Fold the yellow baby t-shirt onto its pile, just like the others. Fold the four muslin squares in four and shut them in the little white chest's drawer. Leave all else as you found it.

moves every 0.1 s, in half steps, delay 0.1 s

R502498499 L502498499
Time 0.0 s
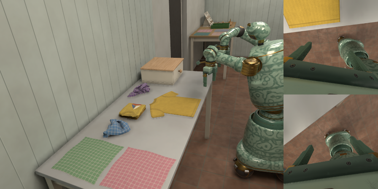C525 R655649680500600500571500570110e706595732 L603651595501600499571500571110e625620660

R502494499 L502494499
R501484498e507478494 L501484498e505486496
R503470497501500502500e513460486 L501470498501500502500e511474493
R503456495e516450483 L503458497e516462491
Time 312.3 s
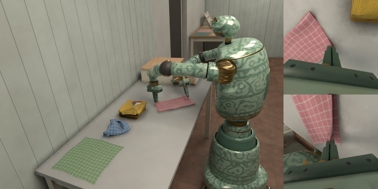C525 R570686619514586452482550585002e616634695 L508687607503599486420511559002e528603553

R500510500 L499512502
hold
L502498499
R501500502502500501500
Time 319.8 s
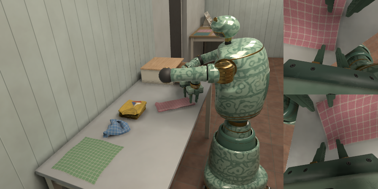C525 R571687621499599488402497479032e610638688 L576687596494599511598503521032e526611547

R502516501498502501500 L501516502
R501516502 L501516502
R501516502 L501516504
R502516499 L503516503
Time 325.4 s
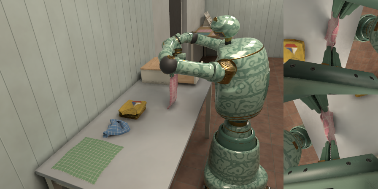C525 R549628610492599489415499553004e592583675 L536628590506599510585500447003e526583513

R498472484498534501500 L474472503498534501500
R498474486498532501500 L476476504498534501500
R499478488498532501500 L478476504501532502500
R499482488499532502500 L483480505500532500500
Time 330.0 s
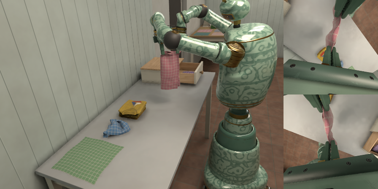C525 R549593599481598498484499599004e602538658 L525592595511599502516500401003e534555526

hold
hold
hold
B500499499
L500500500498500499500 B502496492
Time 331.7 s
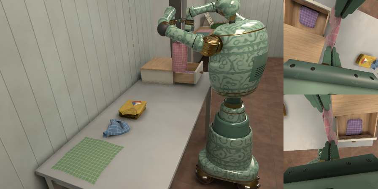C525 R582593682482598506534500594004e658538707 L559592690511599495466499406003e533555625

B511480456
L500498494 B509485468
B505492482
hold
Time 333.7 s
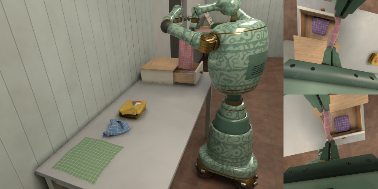C525 R593593694483598509544499590004e671538712 L572592705511599495457500410003e539555644

hold
hold
hold
hold
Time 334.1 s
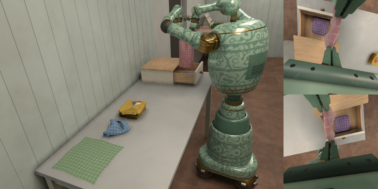C525 R593593694483598509544499590004e671538712 L572592705511599495457500410003e539555644

hold
hold
hold
hold
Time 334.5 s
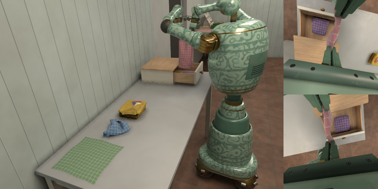C525 R593593694483598509544499590004e671538712 L572592705511599495457500410003e539555644

hold
hold
hold
hold
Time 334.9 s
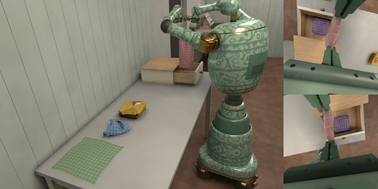C525 R593593694483598509544499590004e671538712 L572592705511599495457500410003e539555644

hold
hold
hold
hold
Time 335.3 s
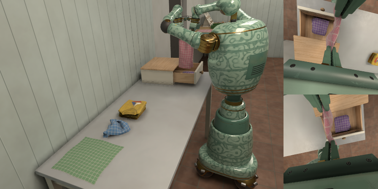C525 R593593694483598509544499590004e671538712 L572592705511599495457500410003e539555644

hold
hold
hold
hold
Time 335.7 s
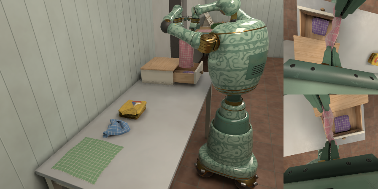C525 R593593694483598509544499590004e671538712 L572592705511599495457500410003e539555644

R498510494 L498512492
R497524488499500498500 L494524487
R494532485 L494532485
R493534483498500499500 L493534483
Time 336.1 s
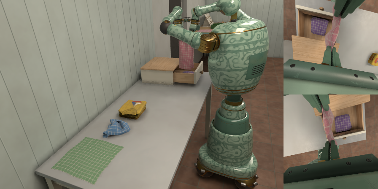C525 R592597693484598509544499590004e669539712 L571596704511599495457500410003e537558642

R496538485498500499500 L494538485
R496540486 L494542487
R497544488499500498500 L497546488500502500500
R497548490497500497500 L497548488
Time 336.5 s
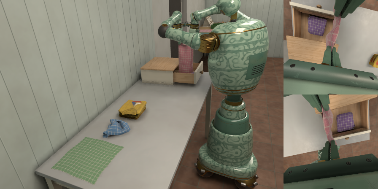C525 R591606690485599507544500590004e666543713 L569606701511599495457500410003e533564640

R498550492497500497500 L497550490
R498554494497500497500 L498554494
R499556498499500496500 L500556500
R504556505 L504554505502500499500
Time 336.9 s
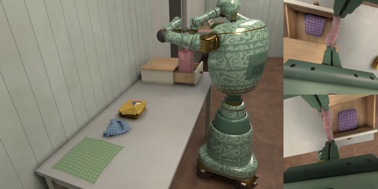C525 R590617689488599506543500590004e662549714 L569617700510599494456499410003e531572639

R512546522499500498500 L512546522
R521534538 L521534540
R526526551 L527524553
R527520555 L527518555
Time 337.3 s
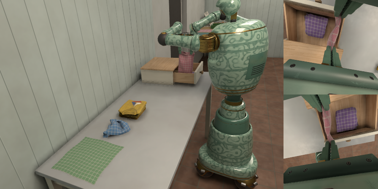C525 R594625696489599505543500590004e666555719 L572625707511599494456500410003e535577645

R525516555 L525516555
R525516555 L527516555
R527518553 L527518553
R526520551 L527520553
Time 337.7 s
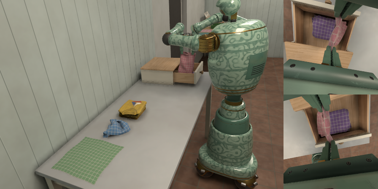C525 R600630709489599505543500590004e673559724 L579630720511599494456500410003e544580655

R524522551 L524522551
R524524549 L524522549
R523526546 L523526546502500499500
R520528542 L522528544
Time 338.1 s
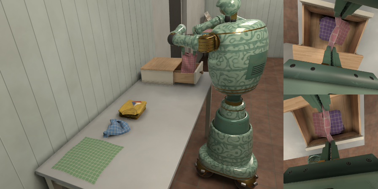C525 R605635718489599505543500590004e680563728 L583635729511599494456500410003e555583663

R519530538 L519528540
R516530537 L517530539
R515532533 L515532533
R514532527 L514534529
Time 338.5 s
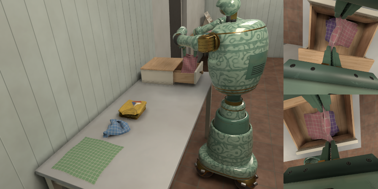C525 R609642727489599505543500590004e684569730 L587642737511599494456500410003e567587669

R512534522 L511534524
R509534516 L509532518
R508534512 L508532514
R505530511 L505528511
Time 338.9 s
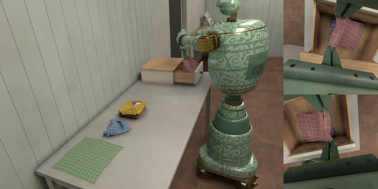C525 R611649730490599505543500590004e686574731 L589649741511599495456500410003e576590672

R504518505 L504518505
L501506502
R499498498
hold
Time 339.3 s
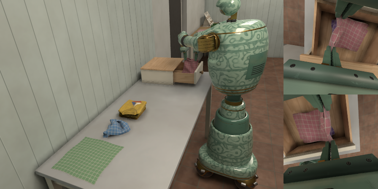C525 R611651731489599505543500590004e686576732 L589651742511599495456500410003e580591672

hold
hold
R502488501501502502500 L502486501
R504476505 L504476505
R505466509 L505466509
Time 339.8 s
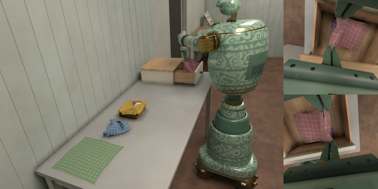C525 R611650731489599506544500590004e687574732 L589650742511599495456500410003e581589673

R504468507 L504466507
R503490503 L502490501
R499516496 L499518496
R496534493 L496534493
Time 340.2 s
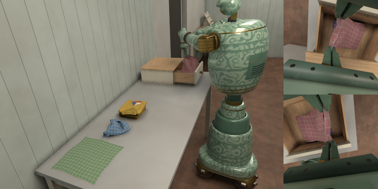C525 R612646733489599506544500590004e688573732 L590646743511599495456500410003e584588673

R495538491 L495536491499500498500
R497534488 L497532490
R497526490 L497526490
R498514494 L498514494
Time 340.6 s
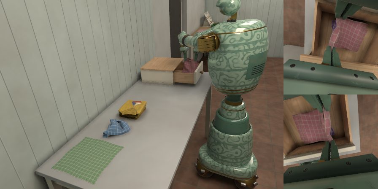C525 R611653731489599506544500590004e686577732 L589653742511599495456500410003e580592672

hold
hold
hold
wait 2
R502486501 L502488501
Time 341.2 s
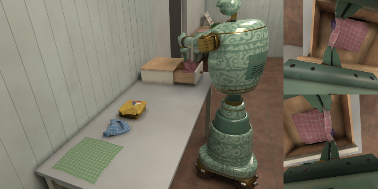C525 R611655731489599506544500590004e686578732 L589655741511599495456500410003e580593672

R503474503 L503476503
R504464505 L503466503
R504460505498500499500 L504460505501500502500
R503458503 L504456505
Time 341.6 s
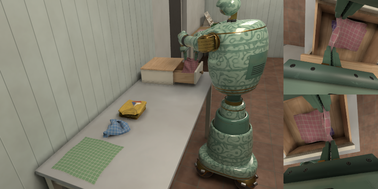C525 R611648732489599505544500590004e687574732 L589648742511599495456500410003e581589673

R503456503 L503456503
R503456503 L501456502
R502458501 L501458502
R501462502 L502462501
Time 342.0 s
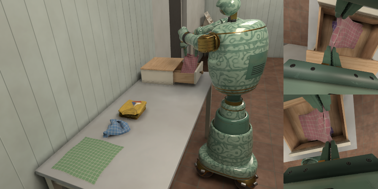C525 R612639732489599505544501590004e689569731 L590639743511599495456500410003e583584674

R501470502 L502470499
R502482499 L502482499
L499494498
hold
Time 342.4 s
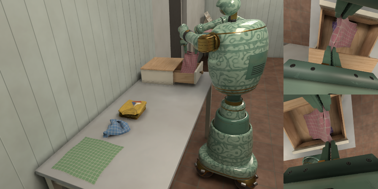C525 R612635733489599505544501590004e689567731 L590635743511599495456500410003e584582674

hold
hold
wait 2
R498510494 L499508496
R495520491502500499500 L498520492
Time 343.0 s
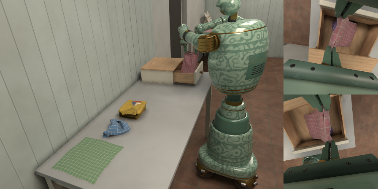C525 R612636732489599504544501590004e689567731 L590636743511599495456500410003e582583673

R493528489 L494528487e460516490
R492530488 L494528485e459514488
R493534483 L493532481e458518489
R492534479 L493534481
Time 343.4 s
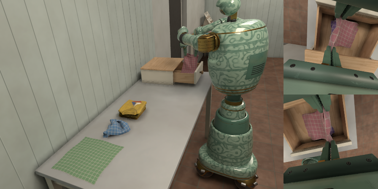C525 R610644729489599505544500590004e686571731 L588643740510599495456500410003e574587671

R492536477 L490536478
R489534476502500499500 L489534476501500498500
R489536474504500499500 L488536472503500497500
R488536472508500498500 L486536473505502496500
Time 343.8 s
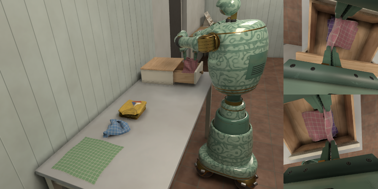C525 R608650725490599507544498590004e682574731 L586650736511599496457501410003e565592667

R488536470508500498500 L488536470507502496500
R487534468506500498500 L487534468507500496500
R485532467506500498500 L485530467505500496500
R485530467506500498500 L485530467505500496500
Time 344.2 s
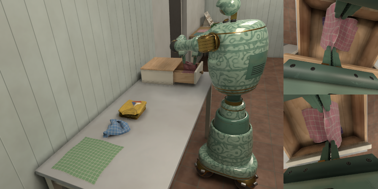C525 R604659718492599512543492590004e675577729 L583658729514599501456507410003e554598660

R487530466505500496500 L487528466505500496500
R487528468 L487528466
R488528470504500499500 L486528471504500499500
R489528474 L489528474
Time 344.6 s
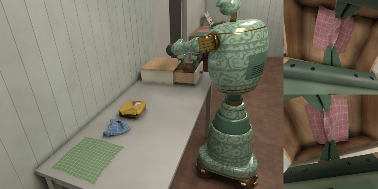C525 R602664713493599515543489590004e668581726 L580664723515599504457510410003e547603653

R491528475502500499500e471510485 L489528476
R492526477502500499500e475510486 L490526480502500499500
R493524481 L493524481
R493522483 L494522485501500498500
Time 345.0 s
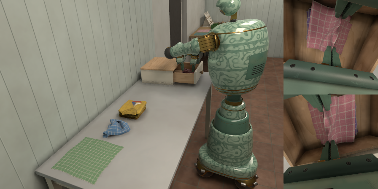C525 R600670708494599516543488589004e663583723 L578670719516599505457512411003e544606649

L497512490
R499502496 L499504496
hold
hold
hold
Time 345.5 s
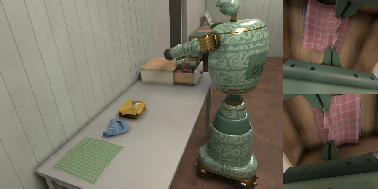C525 R599672707494599516543488590004e662585722 L577672717516598505457512411003e543607648

hold
R499504498 L499502498499502502500
R498510494498502501500 L498508494
R498512492496502501500 L498510492497500503500
R498510492496500501516 L496510493497500503517
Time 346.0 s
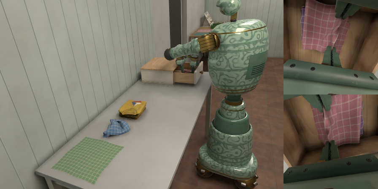C525 R599674706494599514544490589004e662586722 L577673716515599503456510411003e543608648

R499506496498500501500 L499506496
hold
hold
R499498496498500501500 L499498498498500501500
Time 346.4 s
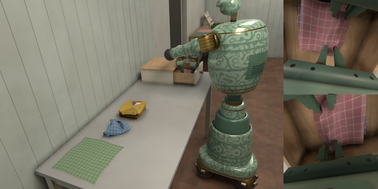C525 R599674706493599514544490589020e662587722 L577674716514599503456509411020e544608648

R494500485494500502500 L494500485494500502500
R489502474491500505500 L486502473491500505500
R484498463489500505500 L484498463489500505500
R483490461491500505500 L484490463491500505500
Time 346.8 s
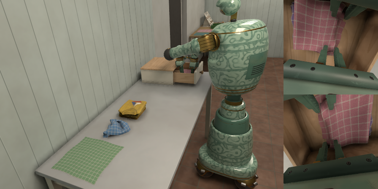C525 R596674700491599507544498590020e661589722 L574674711511599497456502410020e542607647

R488472472495500504500 L488474470495500504500
R493456483 L493458481
R497446490 L495446491
R501444496 L499444496
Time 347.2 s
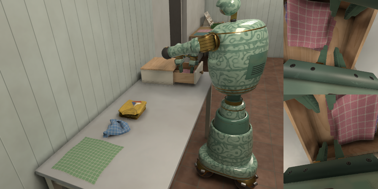C525 R594665696489599506544500590020e661584722 L572665707510599496456501410020e538602644

R504442499 L498442501
R506444498500500500503 L495442504498500501503
R506446500 L495444504
R506448500 L493448506
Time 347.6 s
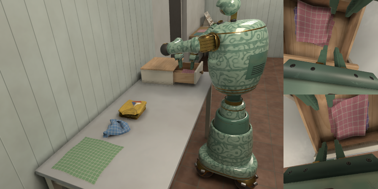C525 R595654697489599506544500590023e663576723 L571653708510599495456500410023e536595645

R508452500 L494452508
R511456501499500498500 L494456510
R509460504 L494462510
R507466502 L494468510
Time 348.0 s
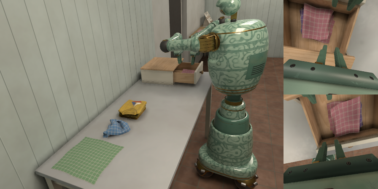C525 R597645697489599506544500590023e665569723 L570645710510599495456500410023e536590646

R504482501 L497480505
R502494499
hold
hold
R507498511500490500500 L495498497500490500503
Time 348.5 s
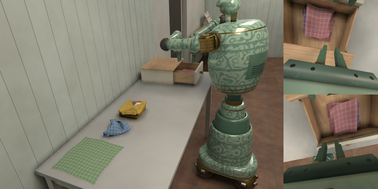C525 R597643697490599506544500590023e666567723 L570643711510599495456500410023e536588647

R515496523500480500503 L490496492501480502500
R519494530499474498500 L485496492501474502500
R520496534501472498500 L483496490501470502500
R521496540501468498500 L480496489501466502500
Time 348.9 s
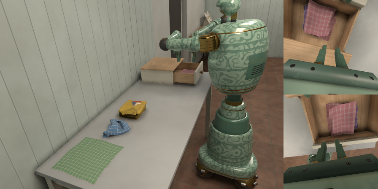C525 R600642702490599504530500595026e672569726 L567642710510599497469500405026e534587644

R522498542499464498504 L480496487501464502504
R524498543499464496500 L478498487499464504500
R524500543501464496500 L478500487499462504500
R524502543501462498500 L478502487499464502500
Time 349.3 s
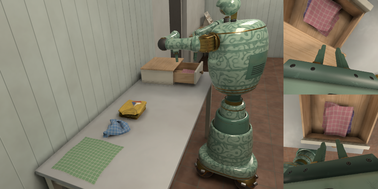C525 R606642712492600501502499600030e679573729 L562642707508600499499499400030e531585640

R524504543501464498500 L478504487501464502503
R524506541501466498500 L480506489501466502500
R522506535501468498504 L483506490501468502500
R519506532499472498500 L485506492501472502500
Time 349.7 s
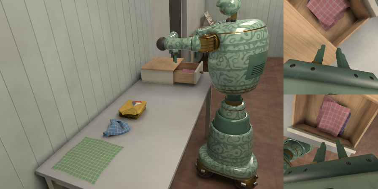C525 R610643720493600499479499598030e685577731 L558643705506600501521500402033e529584636

R516506527499478498500 L487506491499478502500
R509502516501488498500 L492504494499488502500
hold
hold
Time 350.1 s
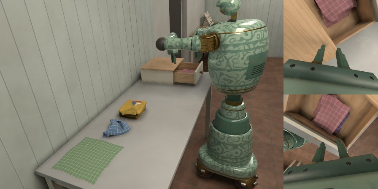C525 R613644724495600498466500594034e687578732 L556644704505600502534500406033e528584635

R499498498500500500500
hold
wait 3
R502500499 B499503502
B498507504
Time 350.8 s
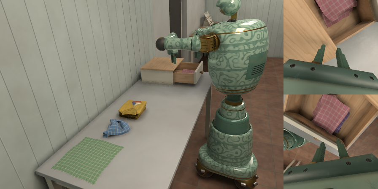C525 R613644724495600498466500594034e686578732 L556644704505600502534500406033e528584635

B497511506
B496514508
B495517510
B494520512
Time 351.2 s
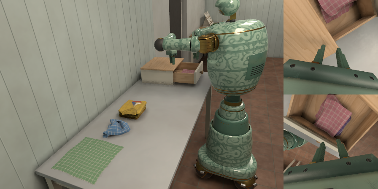C525 R606644719495600498464500593034e680578728 L549644697505600502536500407033e523584628

B494524513
B493527515
B491530517
B490533520
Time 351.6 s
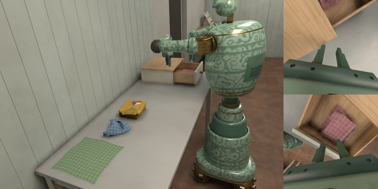C525 R595644710495600498461500592034e666578721 L539644686505600502539500408033e515584614

B489536521
B489539522
B488541523
B487544525
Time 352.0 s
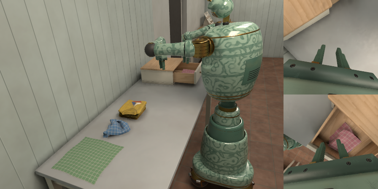C525 R575644692495600498454500589034e648578709 L521644664504600502546500411033e503584593

B486546527
B486548528
B485549529
B485551530
